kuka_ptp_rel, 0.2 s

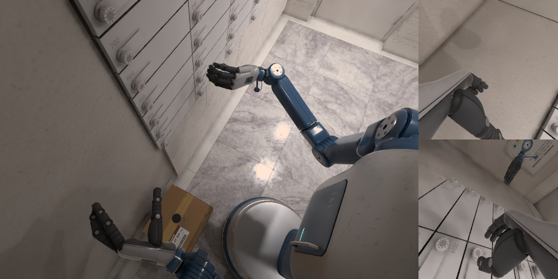R joints -3 16 29 104 106 -59 -152, 707 -454 1028, 100 0 0, 0 97 26, 55, tips 21 28 176, 30 104 178, 6 105 178, -18 106 173, -39 108 155. L joints -12 12 -3 141 -9 -29 89, 627 200 1189, 78 -62 -6, -59 -72 -37, 136, tips 21 15 175, 30 -148 177, 6 -149 178, -18 -150 173, -40 -147 146. Torso joints 462. Camera 396 166 1823, 19 -35 -92, -87 -49 1

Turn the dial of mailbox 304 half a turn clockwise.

R: PTP_REL {A1 1.63, A2 0.73, A3 -1.45, A4 -1.70, A5 -0.16, A6 0.91, A7 -0.28}
R: GRIP(51.6)
R: SET_thumb({thumb_x 0.0, thumb_y -1.6, thumb_z 0.0})
R: SET_index({index_x 0.0, index_y 1.5, index_z 0.0})
R: SET_middle({middle_x 0.0, middle_y 2.0, middle_z 0.0})
R: SET_ring({ring_x 0.0, ring_y 1.4, ring_z 0.0})
